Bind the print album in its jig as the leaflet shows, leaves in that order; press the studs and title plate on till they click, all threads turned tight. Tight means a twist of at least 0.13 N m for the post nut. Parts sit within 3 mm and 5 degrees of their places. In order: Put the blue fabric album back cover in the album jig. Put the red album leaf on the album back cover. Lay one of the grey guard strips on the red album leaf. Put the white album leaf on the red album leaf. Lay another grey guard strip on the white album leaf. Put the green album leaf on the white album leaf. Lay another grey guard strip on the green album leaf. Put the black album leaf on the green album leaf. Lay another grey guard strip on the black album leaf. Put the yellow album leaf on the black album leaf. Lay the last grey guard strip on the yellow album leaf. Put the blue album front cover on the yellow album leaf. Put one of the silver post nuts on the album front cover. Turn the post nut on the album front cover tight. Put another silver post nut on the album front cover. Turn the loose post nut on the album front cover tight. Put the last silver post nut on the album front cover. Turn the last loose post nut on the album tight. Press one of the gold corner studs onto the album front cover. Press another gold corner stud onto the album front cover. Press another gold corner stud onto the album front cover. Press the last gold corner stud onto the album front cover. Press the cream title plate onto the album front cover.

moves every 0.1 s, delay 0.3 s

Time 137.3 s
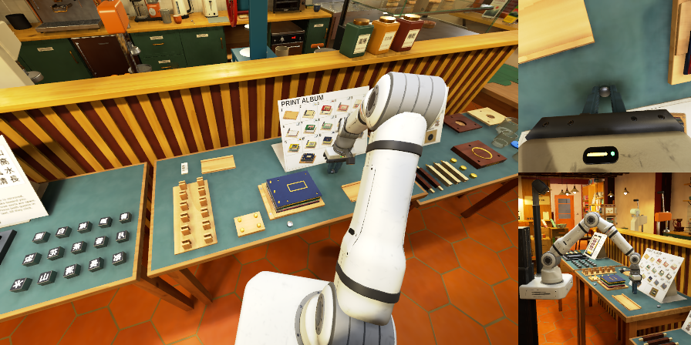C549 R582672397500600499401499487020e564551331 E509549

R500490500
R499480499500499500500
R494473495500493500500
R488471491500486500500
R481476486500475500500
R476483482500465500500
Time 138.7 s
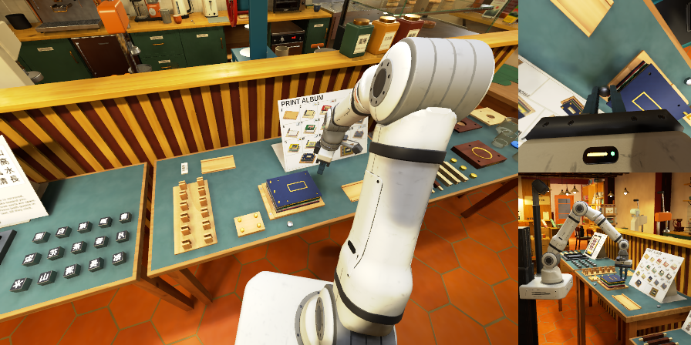C549 R561652380500600499462499407020e552533312 E509549

R472489478499460501500
R472488478500461500500
R472488478500461500500
R472488478500460500500
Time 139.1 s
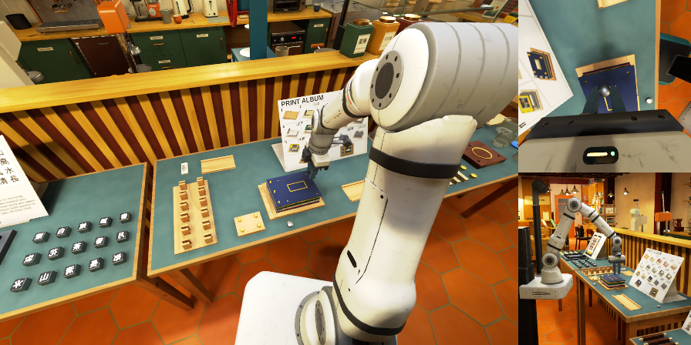C549 R548647371500600499522499402020e546527302 E509549

R472489479499460501500
R473490480499460501500
R476492481500461500500
R478495482500462500500
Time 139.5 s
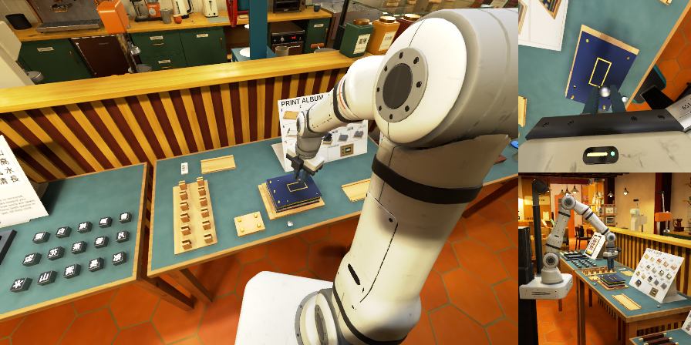C549 R536642361501600500574499432020e542523292 E509549

R477500482500466501500
R477507483499472501500
R485520489500484500500
R493531495
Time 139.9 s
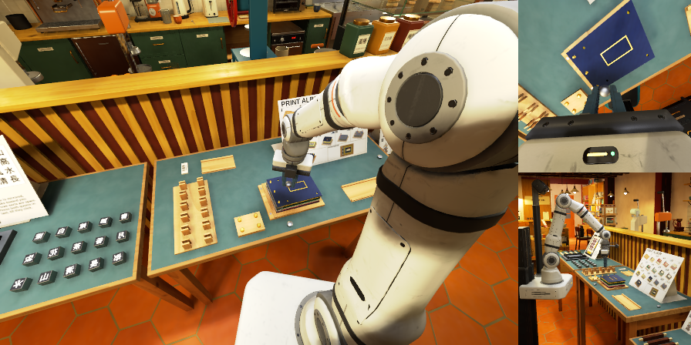C549 R525639353501600500599499484020e540521284 E509549

R498530499
R500522499
R500511500
R500503500
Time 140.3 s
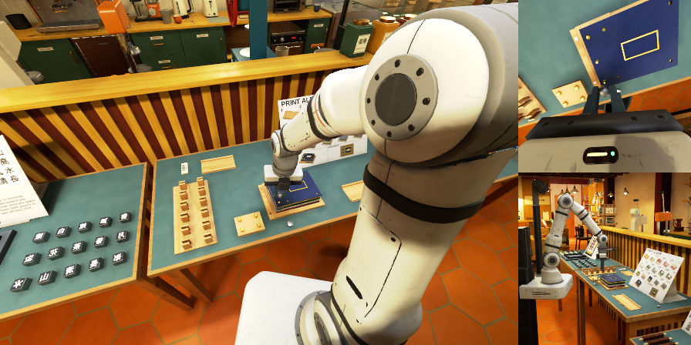C549 R520649348501600499600499504020e537522286 E509549

hold
hold
R500502500
R500505499499500500500
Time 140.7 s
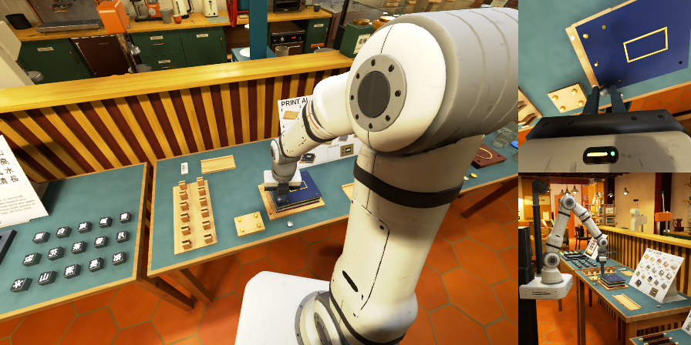C549 R520653349500600500600500504020e536523291 E509549

R501506499
R501505500
R500505500
R500505500
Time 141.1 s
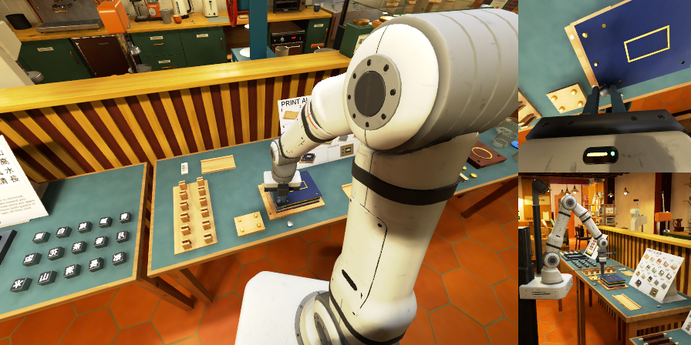C549 R520655348500600499600500504020e535524292 E509549

hold
R500501500
hold
hold
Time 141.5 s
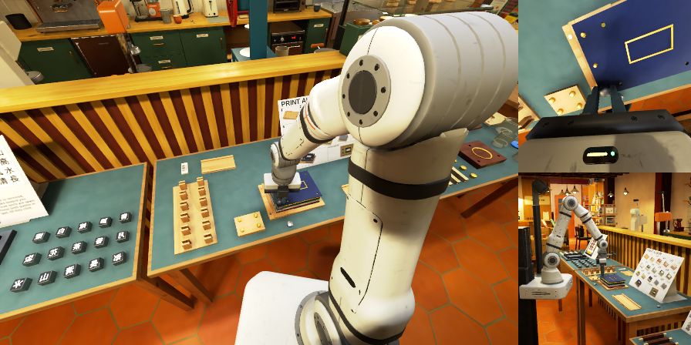C549 R520657348500600499600500504020e535524294 E509549

R500501499
R500502499500504500500
R500502499500525500500
R500502499500547500500
R500502499500557500500
R500502500500560500500
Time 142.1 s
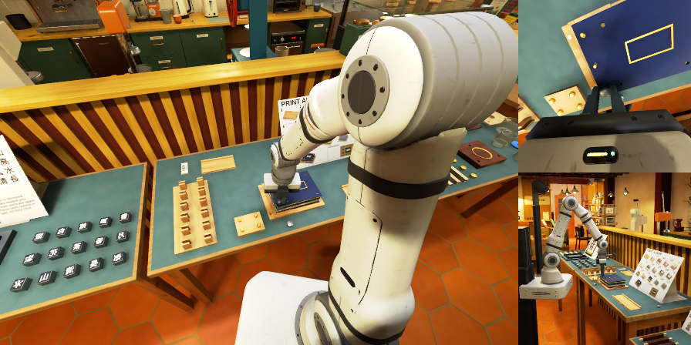C549 R520657349500600499600500502020e535524294 E509549

R499502500500560500500
R499502500500560500500
R499502500500560501500
R499502500500560501500
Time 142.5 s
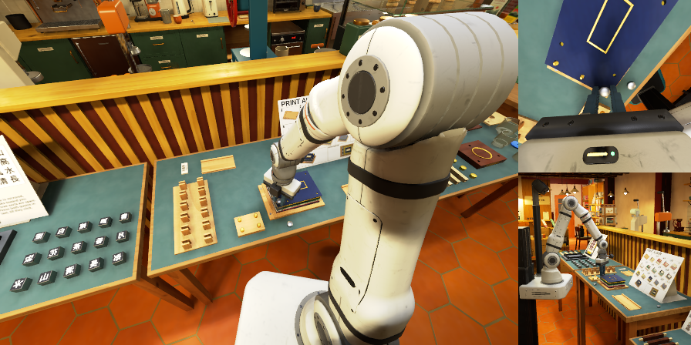C549 R520657349500600499572499430020e535524294 E509549

R499502500500560500500
R499502500500560500500
R499502500500560500500
R499502500500560500500
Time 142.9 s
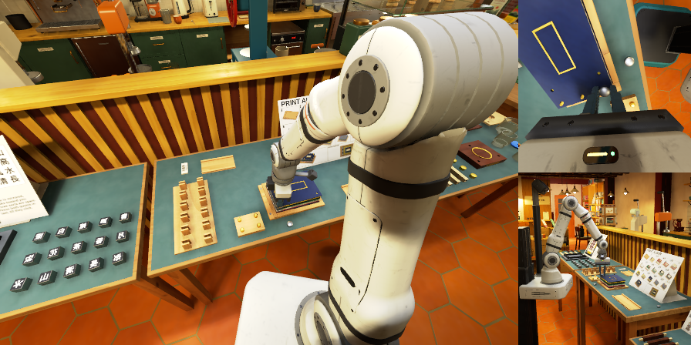C549 R520657349500600499490499400020e535524294 E509549

R499502500500560500500
R500502500500560500500
R500502501500560500500
R500502501500560500500
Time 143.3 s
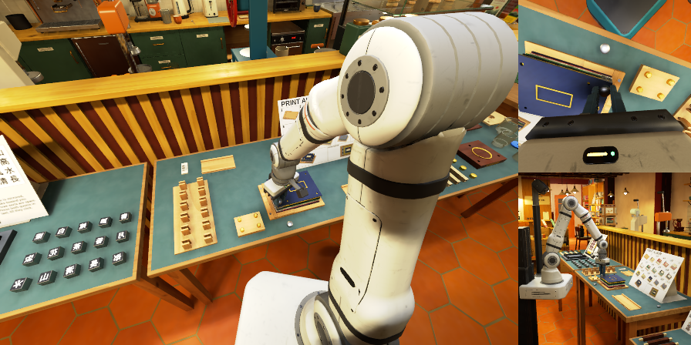C549 R520657349500600499416500445020e535524294 E509549

R500502501500559500500
R500502500500559500500
R500502500500560500500
R500502500500560500500
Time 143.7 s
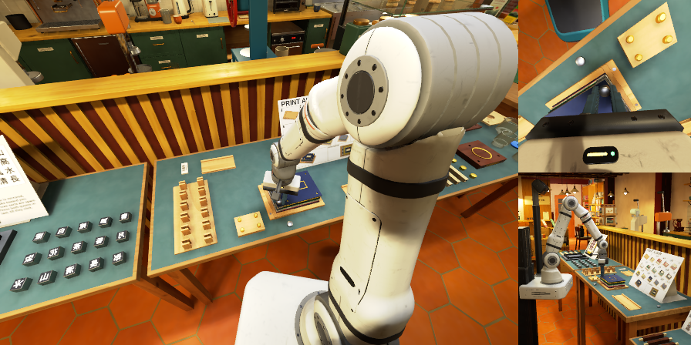C549 R520657349500600499405501532020e535525295 E509549

R500502500500560500500
R500502500500560500500
R500502500500560500500
R500502500500560500500
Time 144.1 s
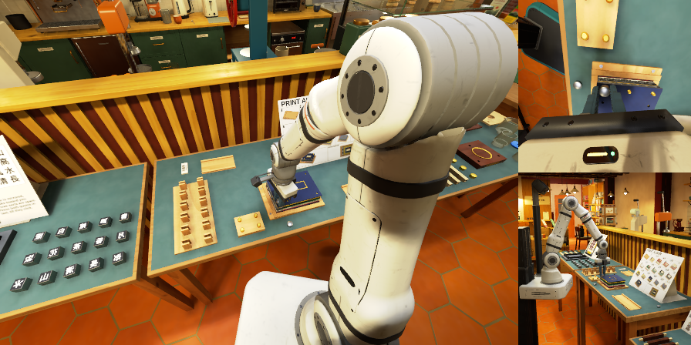C549 R520657349500600499465501594020e535525294 E509549

R500502500500560500500
R500502500500556500500
R500502500500535500500
R500502500500513500500
